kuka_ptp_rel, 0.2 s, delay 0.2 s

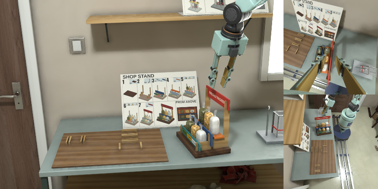R joints 81 4 123 -11 33 30, 94 -607 304, -5 -36 -93, -98 21 -3, 42. Torso joints 16. Base. Camera 1064 609 743, -41 -86 -31, -90 44 -3

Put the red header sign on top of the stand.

PTP_REL {A1 1.09, A2 -1.13, A3 -1.06, A4 3.64, A5 1.15, A6 -3.92}
GRIP(71.8)
